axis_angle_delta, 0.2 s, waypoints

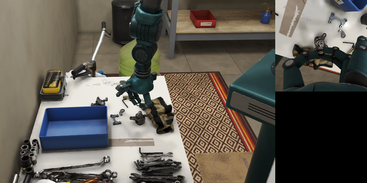R 503 168 93, 11 -3 -99, 97 -20 11, 10, tips 0 -18 129, 35 91 139, 12 11 131, -12 11 131, -35 83 143. Camera -142 942 824, 54 -64 -55, -76 -65 2

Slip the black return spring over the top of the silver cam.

position: 0.5 -1.0 -1.5; rotation: 0.01 -0.09 -1.00 5.5; gripper: 0.0; thumb: 0.0 0.5 -0.2; index: 0.0 0.0 0.0; middle: 0.0 -0.4 -0.2; ring: 0.0 -0.3 -0.1; little: 0.0 0.0 0.0
